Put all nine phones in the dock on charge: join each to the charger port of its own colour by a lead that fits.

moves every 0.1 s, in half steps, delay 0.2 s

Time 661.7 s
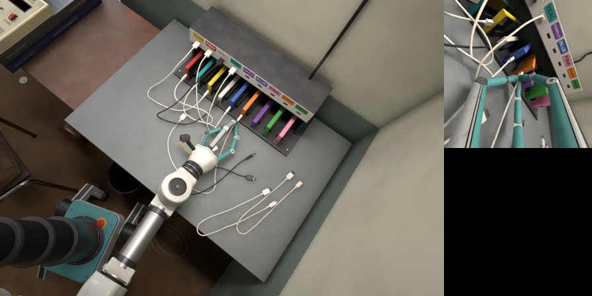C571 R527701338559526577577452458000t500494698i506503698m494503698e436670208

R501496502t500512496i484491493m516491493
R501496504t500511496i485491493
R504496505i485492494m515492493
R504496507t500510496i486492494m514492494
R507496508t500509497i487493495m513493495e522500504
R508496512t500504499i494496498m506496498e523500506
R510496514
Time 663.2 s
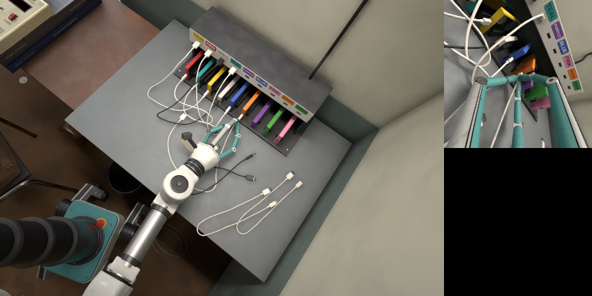C571 R528701340559526577577452458000t500494698i505502697m493503698e440669209

hold
Rm508498498
Rt500506498i494498499m509497497
Rt500507497i493497498m511496496
Rt500509497i491496498m512495496
Rt500510497i490496497m514495495
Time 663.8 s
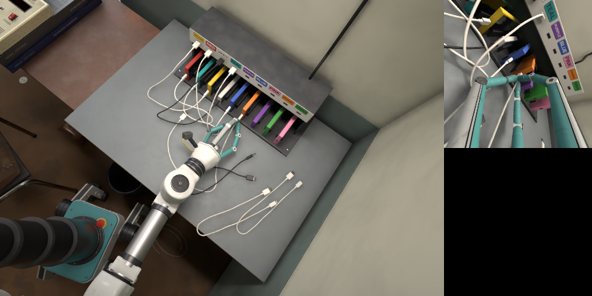C571 R529701340559526577577452458000t500493698i504501696m493502698e441669209

Rt500511497i489495497m515494495
Rt500512496i487494496m516493494
Rt500513495i486493495m518492493
R508496512t500514495i485492495m519491493
R502496506i483492494m520491492
R498496499t500516494i482491493m521490491
R494496495t500512496i487494496m516493494
R494496493t500506498i494498499m509497497
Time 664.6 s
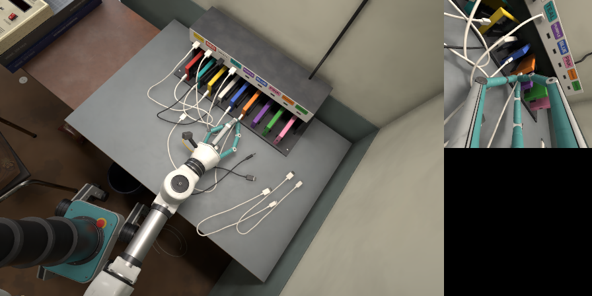C571 R528701340559526577577452458000t500494698i504501696m493502698e440669209

Rt500504499i496499500m507498498
hold
Rt500506498i494498499m509497497
R496498499t500507497i493497498m511496496
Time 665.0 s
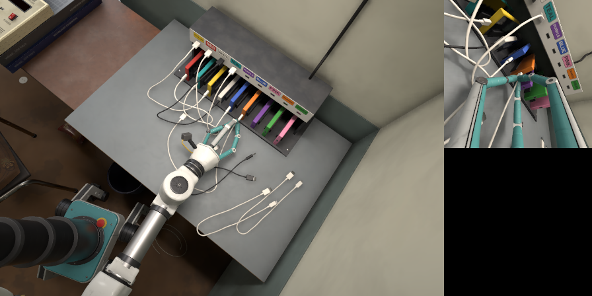C571 R528700339559526577577452458000t500493699i504501697m492502699e439669208

hold
hold
hold
R497496497
R494496495
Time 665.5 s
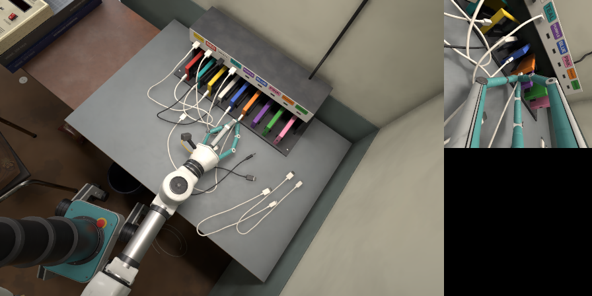C571 R528701339559526577577452458000t500494698i504502697m492503699e438669208

hold
hold
Rt500508497i492495497m512494495
Rt500509497i489494496m514493494
Rt500511496i487493495m517492493
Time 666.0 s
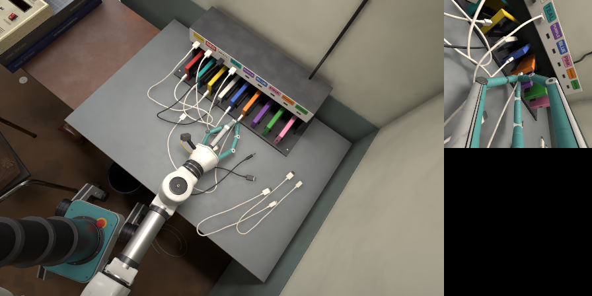C571 R527701339559526577577452458000t500494698i504502697m493503699e438669208

Rt500513495i485491493m519490491
Rt500515494i482490492m521489490
Rt500517493i480489490m524488488
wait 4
Rt500514494i483490492m521489490
R498498499t500504497i494496497m510495495
Rt500493500i506504501m498502499
Rt500490501i510506502m493505500
R494494495t500490502i511507503m492506501
R493492492t500495501
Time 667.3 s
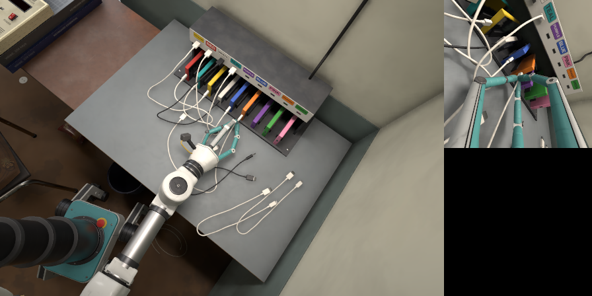C571 R527701339559526577577452458008t500488698i509505698m491505698e437669208

R490488486i502501501m498501501
R484484482i499500500
R478476473m501500500
R473472466e514476448
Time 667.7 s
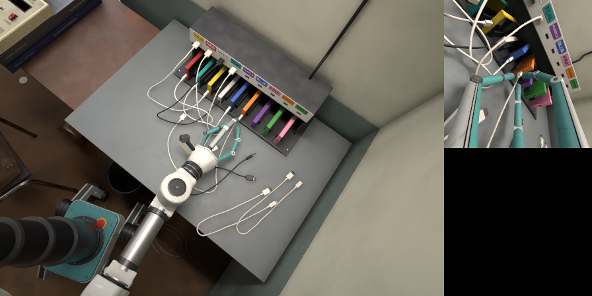C571 R526699337559526577577452458021t500483699i515508700m485508700e437668205

R479466463497504503500m501500500e548462436
R489468462492510509500e579452435
R496468459487514514500
R500472456482518518500
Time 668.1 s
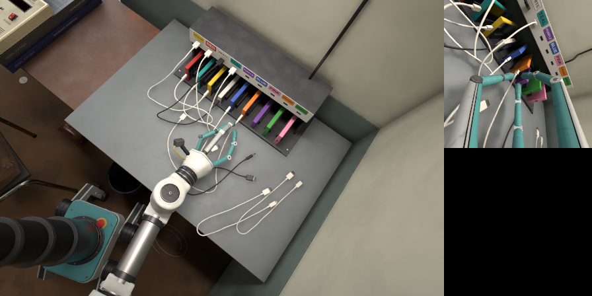C571 R523696332559527576577452457020t500483699i514509700m486509700e440665199

R504478449478522523500
R507486446474526526500
R513498446474526526500e570462490
R518508449474526524500e560470499
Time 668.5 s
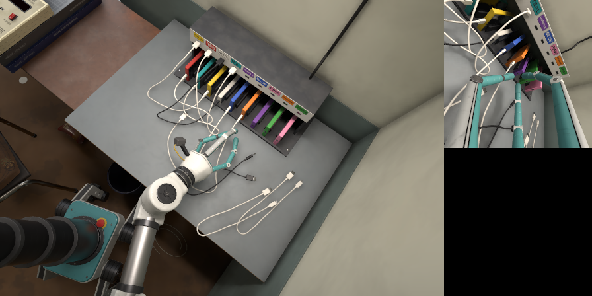C571 R525692323564542565577457453020t500483699i514509700m486508700e457655189

R521518452476524524500
R523520458479522521500
R523522466480518518500
R521520473484516515500
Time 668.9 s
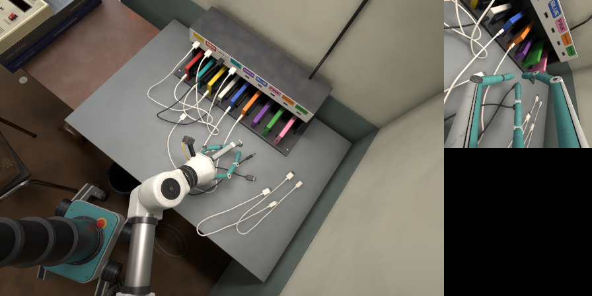C571 R528696314565558550576461448020t500483699i514509700m486508700e465651189

R515514481
hold
hold
hold
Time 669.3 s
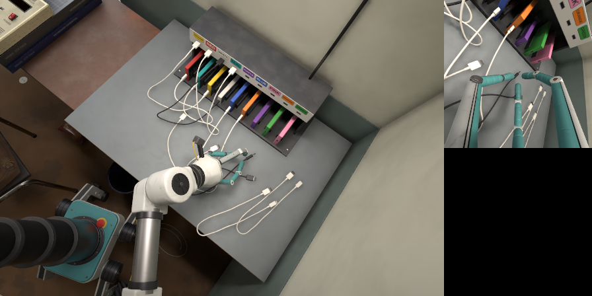C571 R531699310564565542575462445020t500483699i514509700m486508700e467651191

hold
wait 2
R506500507500502500500t500501500i498498499m502499499
R515504510t500502499i496497498m504497498
R526512517t500501500i498499500m502499500
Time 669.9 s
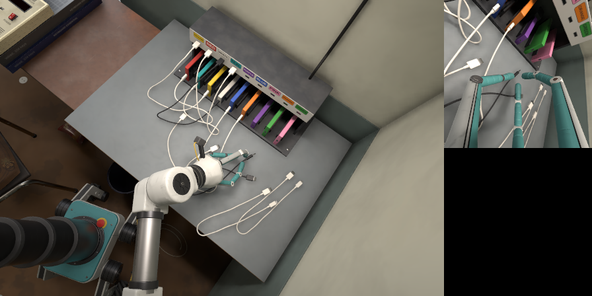C571 R531699310564565541574462445019t500483699i514508700m486508700e468651192

R533518520500502500500t500502500i497499500m502499500e520504525
R533528520500504500500i498499500m501499500e516508527
R528534517i501500500m499500500
R518534511
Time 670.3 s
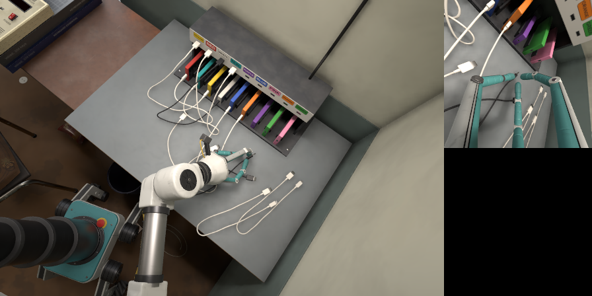C571 R536702313564565540574462444013t500486699i510506699m489506699e470653195

R509530508500502500500m499501501
R502524501
R498518501
hold
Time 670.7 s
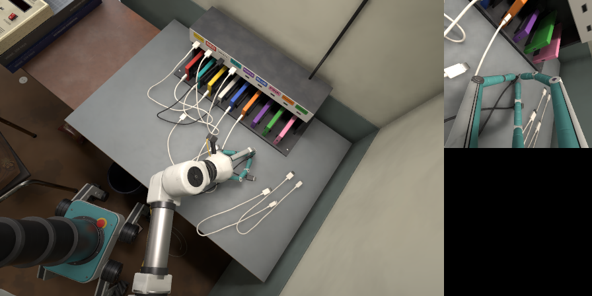C571 R539708314564566539573462443015t500486699i512507699m488507700e469655198

hold
Rt500499501
Rt500498501
Rm499499500
Rt500497502
Rt500500501i498499500m502497500
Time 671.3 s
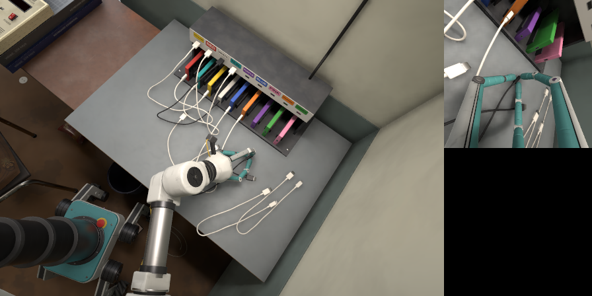C571 R539709314565565539573462443013t500488699i512507699m489508700e468655199

Rm502497499
R499504498t500502499i496498499m504497498
Rt500502499m504498499
hold
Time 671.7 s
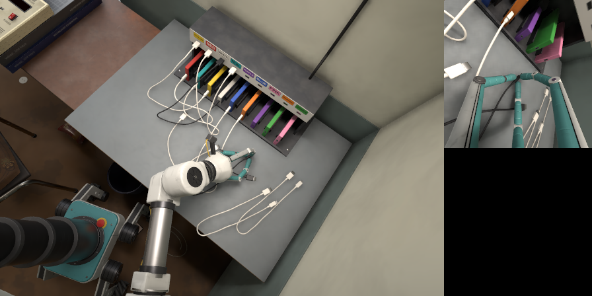C571 R539709314565565539573462443010t500489699i510506699m490505699e468655199

hold
Rm502497499
hold
hold
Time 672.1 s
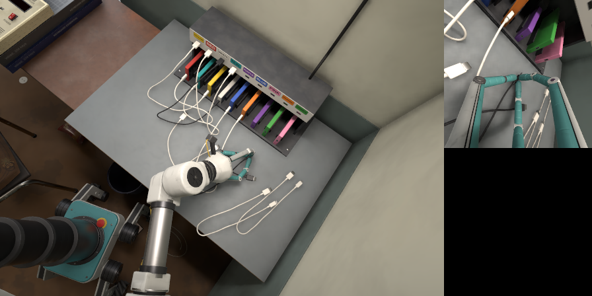C571 R539709314565565540573462443007t500490698i508505698m492506699e468655199

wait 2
R499498496
R499494496
R498486499
R498478499
R498472501e515488495
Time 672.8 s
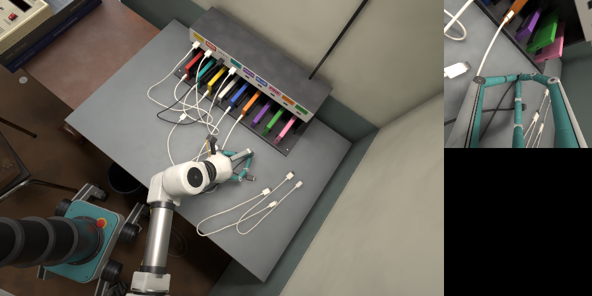C571 R539709314565566539573462443007t500489699i508505698m492505699e468655198

R498472501
R498476501
R498482499
hold
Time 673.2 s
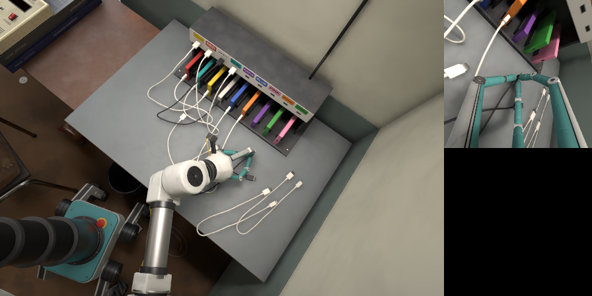C571 R539705314565566539573462443007t500489699i508505698m492505699e470654198

hold
hold
hold
hold
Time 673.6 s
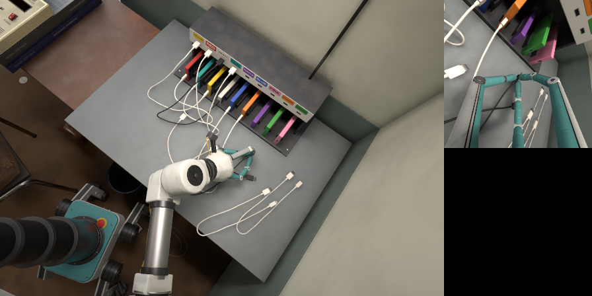C571 R539704314565566539573462443007t500489699i508505698m492505699e471653198

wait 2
R497496509500496500500
R495492520500488500500
R494488535500478500500
R493488548502466499500
R491490555502458499500e559454495
R492494557502456499500e565448500
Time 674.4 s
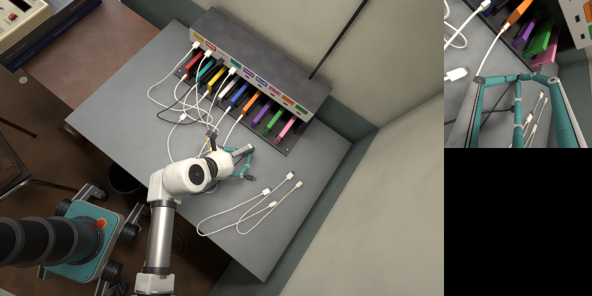C571 R538703318562566544577462448007t500489699i508505698m492505699e474651198

R492496552502466499500e556458506
R492496544500476500500e539474513
R493498531e523488514
R494498521
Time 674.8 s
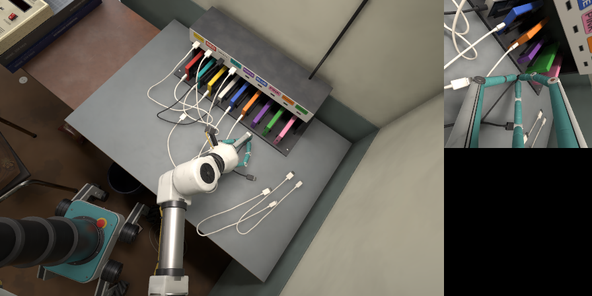C571 R537702327551565556586462465007t500489699i508505698m492505699e483645199

hold
hold
hold
hold
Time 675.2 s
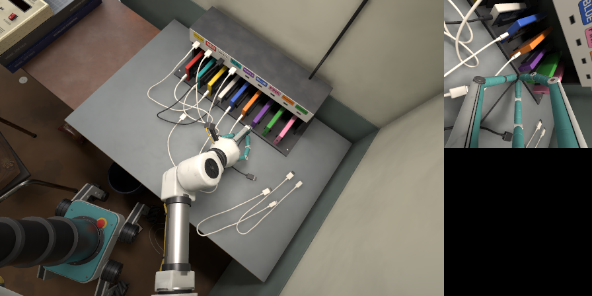C571 R536702331549565558587462469007t500489699i508505698m492505699e484645200

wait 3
R499496504502500499500
R502494508
R503494512
R506496513
R505498511500502500500
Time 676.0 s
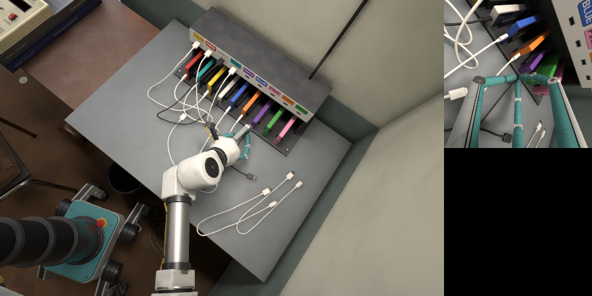C571 R536702332549565558587462469007t500489699i508505698m492505699e484645201

R507500508
R504498507
R504498505
hold
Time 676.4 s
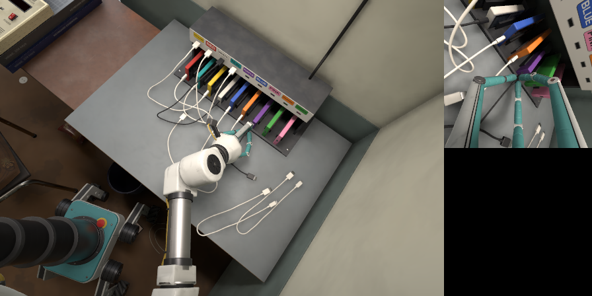C571 R538702334549565558587463468007t500489699i508505698m492505699e484646203

R501498504
hold
hold
R498496501
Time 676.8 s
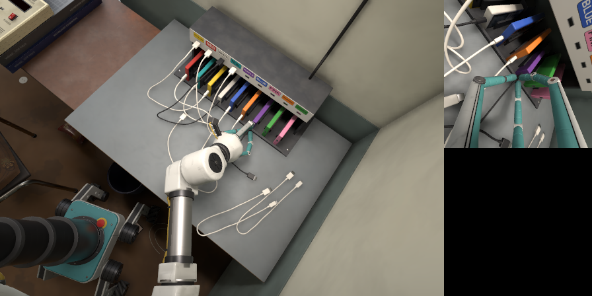C571 R539702334549565558587463468007t500489699i508505698m492505699e484646204

hold
hold
Rt500501500m501499500
Rt500499500m500500501
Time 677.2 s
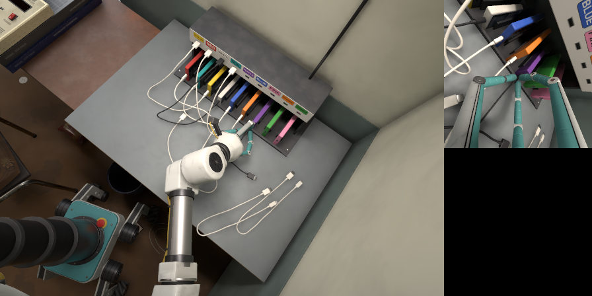C571 R539702334549565558587463468007t500489699i508505698m492505699e485646204

Ri501501500m499500500
Rt500498500i502501500m499501500
Rt500498500i503502500m498501499
Rt500497500i504502500m496503500
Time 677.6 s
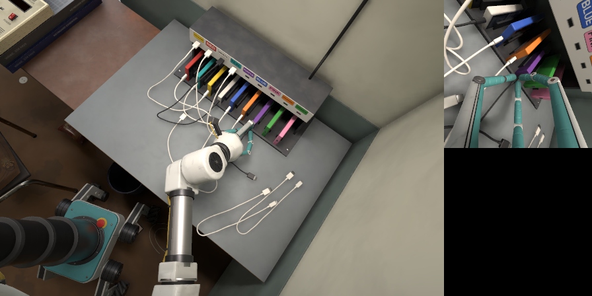C571 R539702335549565558587463468008t500488699i508505698m491505699e485646204

Rt500497500i504502501m496502500
hold
Rt500499501
hold
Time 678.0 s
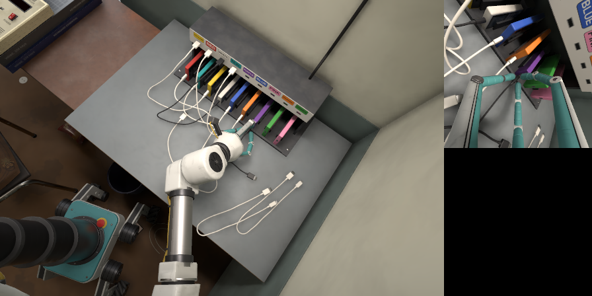C571 R539702335549565558587463468016t500485699i512507698m487507699e485646204

R497498497503500497500
R494500493510498493500
R490504486519498486500
R484508480527496479500
R481514477532494474500e363572467
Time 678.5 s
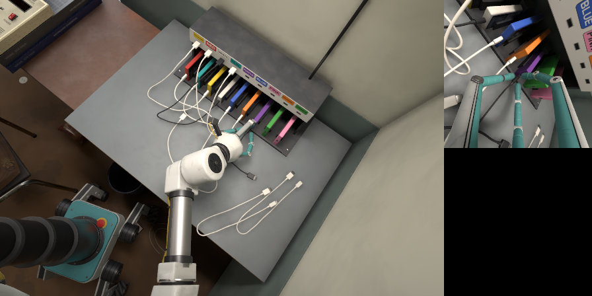C571 R539702334550563559587462467018t500484700i513508699m486508699e483647203

R480518475535494471500e325586485
R480522475533494471500e307588511
R479522477530496474500e309582537
R480522483522496481500e338562552
